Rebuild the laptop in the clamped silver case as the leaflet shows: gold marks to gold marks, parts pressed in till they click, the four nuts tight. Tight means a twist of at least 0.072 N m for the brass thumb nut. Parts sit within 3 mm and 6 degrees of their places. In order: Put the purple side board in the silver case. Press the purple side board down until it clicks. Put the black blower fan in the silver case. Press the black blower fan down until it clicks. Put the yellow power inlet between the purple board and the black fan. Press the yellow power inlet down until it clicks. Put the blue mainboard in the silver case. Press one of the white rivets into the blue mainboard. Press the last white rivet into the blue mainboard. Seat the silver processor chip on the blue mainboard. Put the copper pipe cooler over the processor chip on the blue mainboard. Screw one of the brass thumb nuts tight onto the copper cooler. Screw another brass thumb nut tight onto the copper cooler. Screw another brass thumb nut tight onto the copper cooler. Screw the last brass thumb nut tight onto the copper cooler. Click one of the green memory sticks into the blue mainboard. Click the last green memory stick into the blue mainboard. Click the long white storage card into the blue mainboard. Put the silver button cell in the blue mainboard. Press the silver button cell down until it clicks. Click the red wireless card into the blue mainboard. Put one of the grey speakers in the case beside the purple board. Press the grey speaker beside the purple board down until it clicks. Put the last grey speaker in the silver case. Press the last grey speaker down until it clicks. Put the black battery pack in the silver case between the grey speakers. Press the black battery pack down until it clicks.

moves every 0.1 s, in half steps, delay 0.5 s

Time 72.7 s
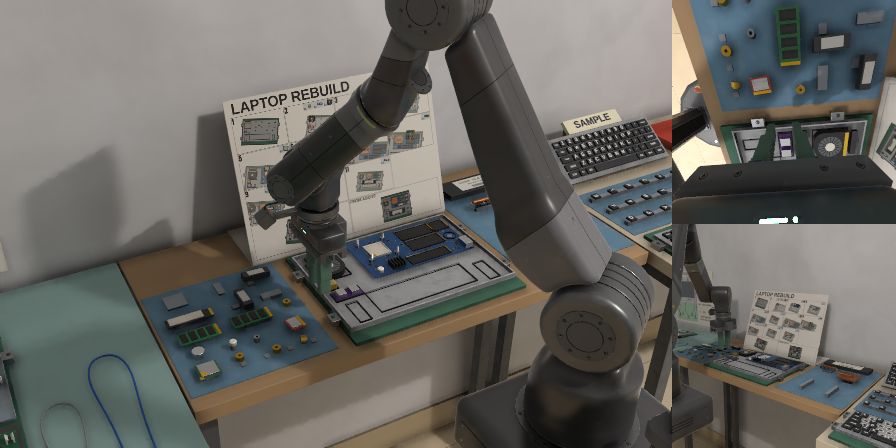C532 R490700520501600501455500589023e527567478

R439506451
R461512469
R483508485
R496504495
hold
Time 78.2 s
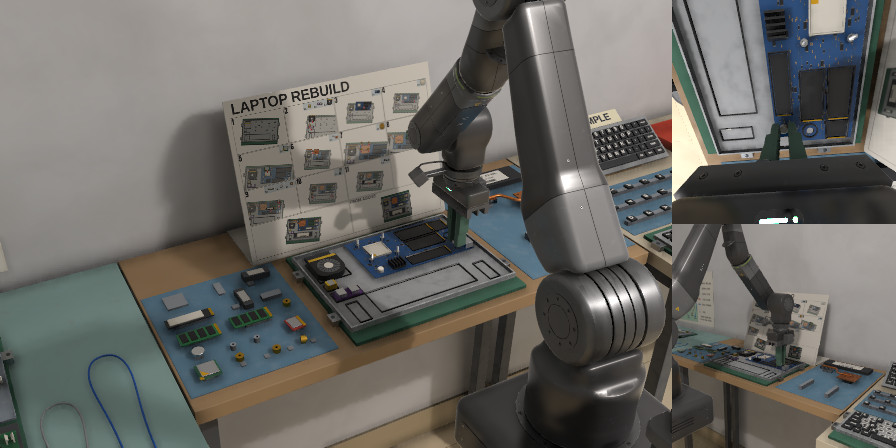C532 R552704559501600500455500589010e556569506

hold
R500502497
R500506497
R501508498
R501508498
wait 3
R501502498
R501504498
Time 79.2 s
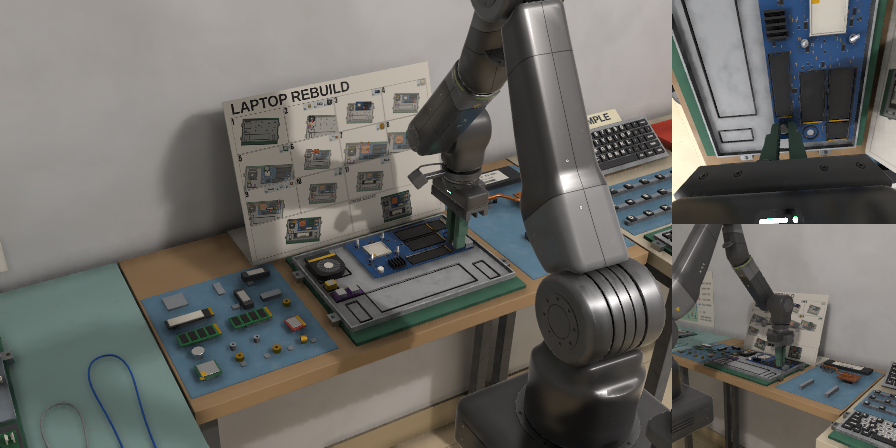C532 R552705559501600500455500589010e555570507

R501508498
R498512499
R498514499
R500518497
hold
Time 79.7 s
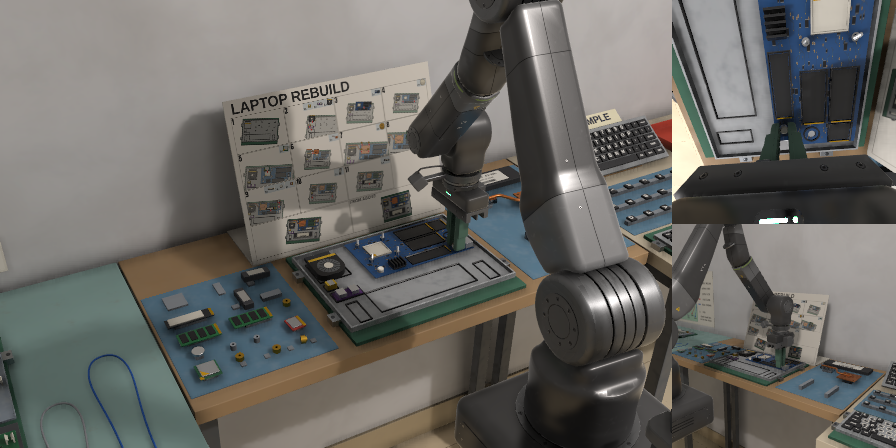C532 R552706559500600500455500589010e555570507

hold
R500506497500500500500
R500498497
R500494497
R500492497
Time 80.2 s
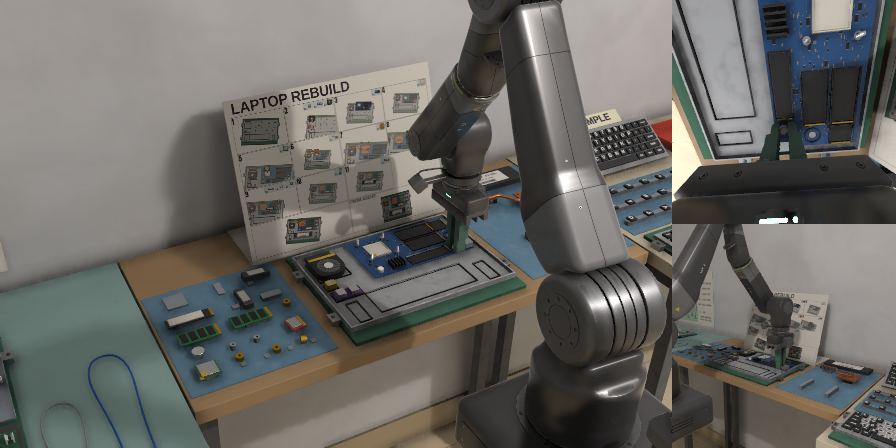C532 R552707559501600500455500589010e555571508

hold
hold
R500498497
R500502497500500500510
R500504497500500500507
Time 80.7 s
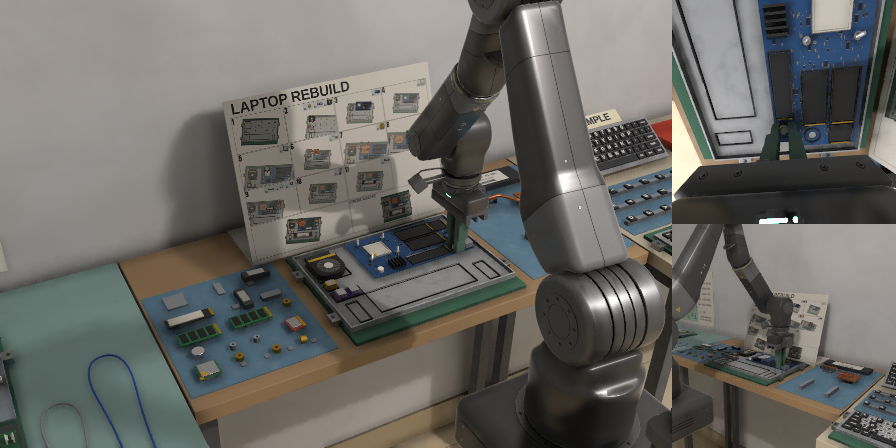C532 R552707559501600500455500589010e555570507

hold
hold
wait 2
R500500497
R498484496
R491466491
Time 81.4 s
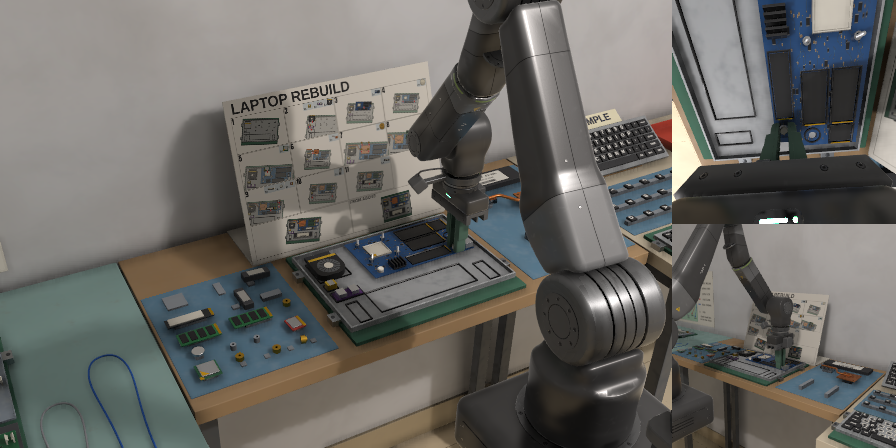C532 R552707559501600501455500589010e555570508

R467466471
R438478450500500500514
R421490438
R416496435
R415498433
R415498433
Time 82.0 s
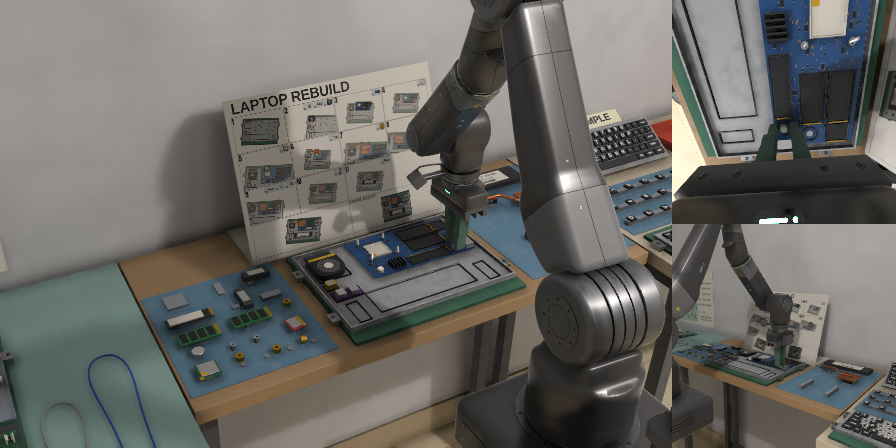C532 R551703558501600500455500589017e555568505

R416498435
R416500435
R416500435
R415500433
R415500433
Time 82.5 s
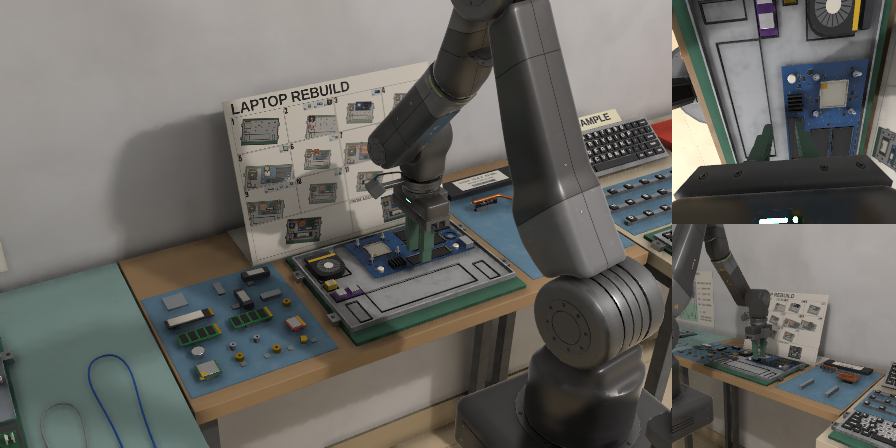C532 R531700543501600501455500589031e546565493

R416500435
R416498435
R415498436
R416500435
R416500435
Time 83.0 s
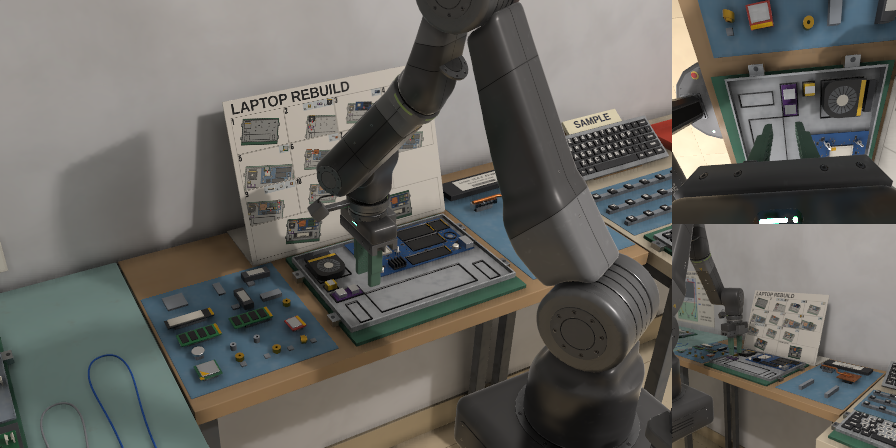C532 R508700525501600501455500589031e535564482

R416498435
R418498436
R418500436
R416498435
R418498436499502502500
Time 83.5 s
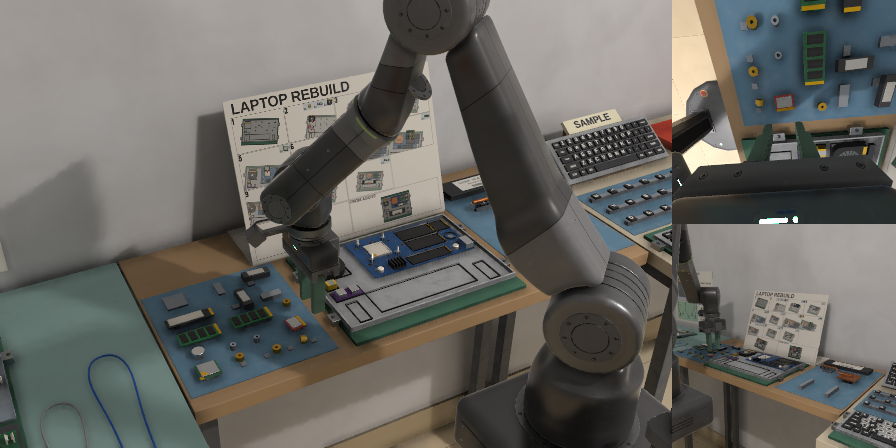C532 R484700507501600501455500589031e525567471

R423500439
R443506456499500502500
R466510473
R485508487
R496504495
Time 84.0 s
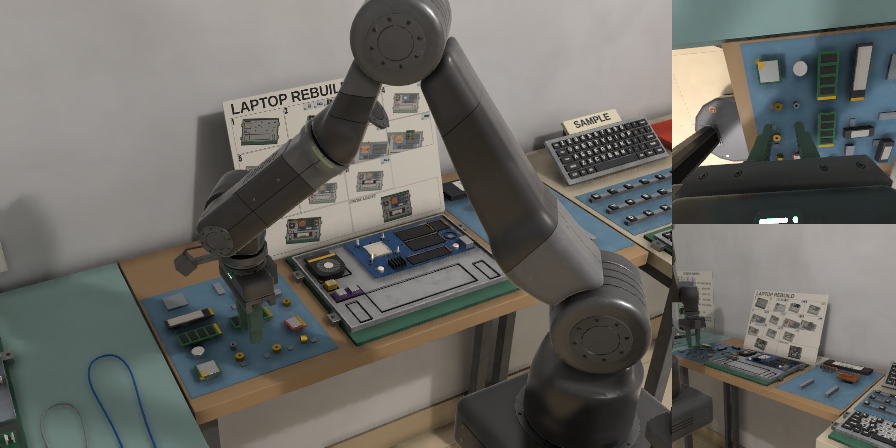C532 R461700489501600501455500589031e514572461

hold
hold
hold
hold
R504498501
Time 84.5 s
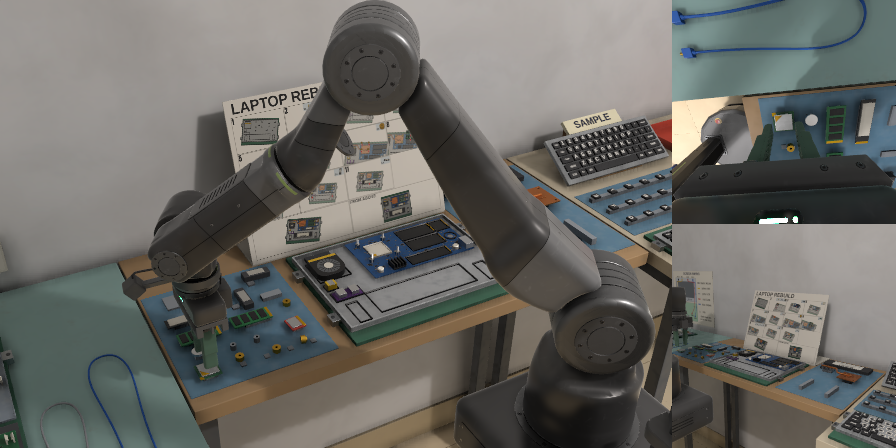C532 R447702479501600500456500590031e507577456

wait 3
R504510501
R504520501
R502524501
R502522501
R503514500
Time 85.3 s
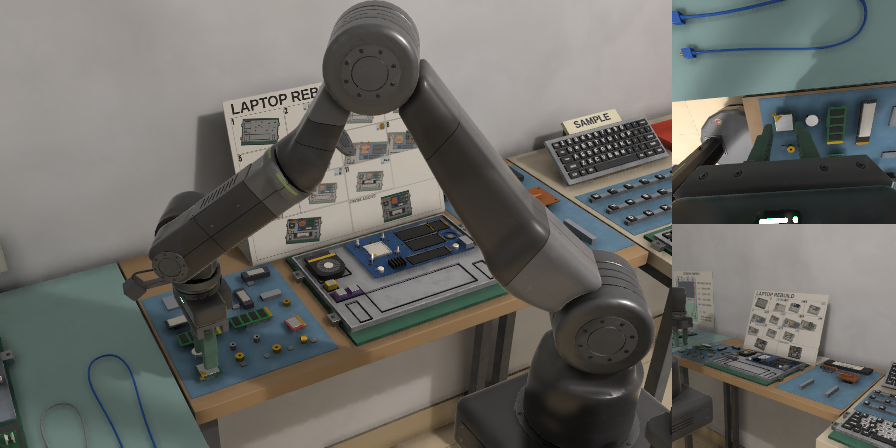C532 R447702479500600500455500590031e507577456

hold
hold
R503500500500500500469
hold
hold
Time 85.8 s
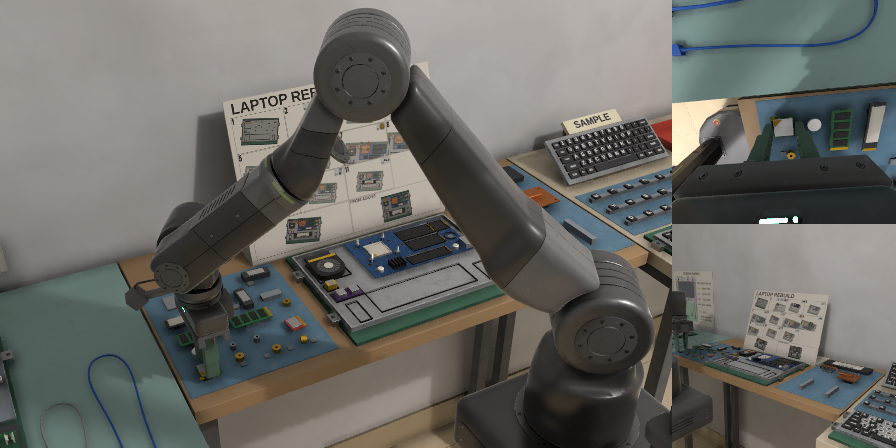C532 R448707479501600500455500590031e505579457

hold
hold
hold
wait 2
R500482500
R503462502
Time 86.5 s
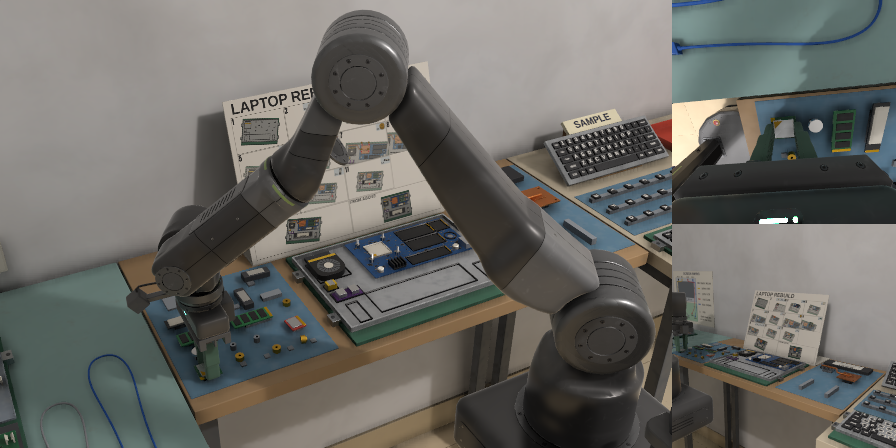C532 R448708479500600500455500590027e504579457

R517450517
R535452537
R553468560
R568488576
R573498583
R575498584
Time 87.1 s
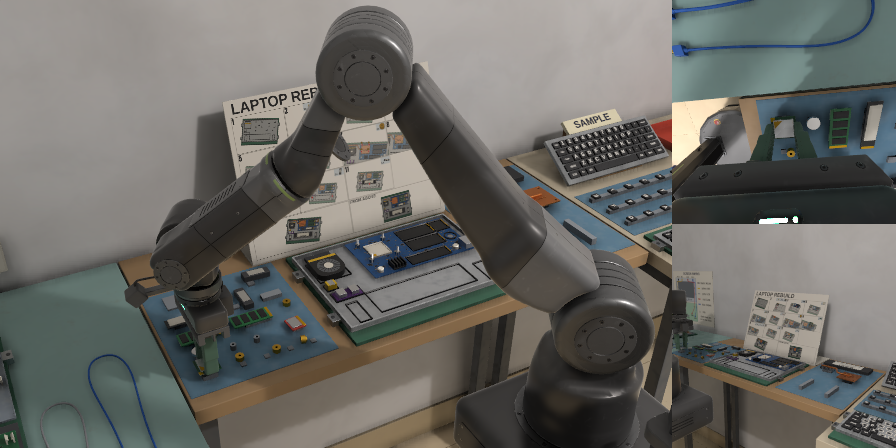C532 R448704479500600500455500590027e506577456

R575498584
R576498582
R575498581
R573498583
R575498584
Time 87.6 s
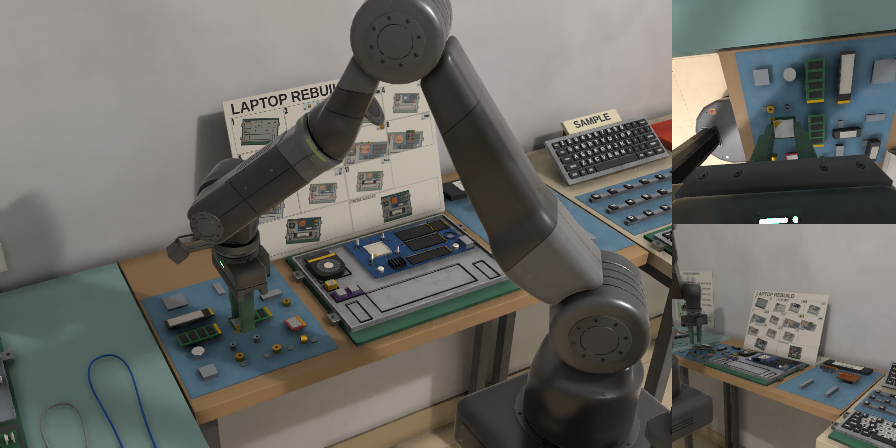C532 R460698494500600500455500590027e516571465

R576498582500500500500
R576498582
R575500584
R573500583
R573498583
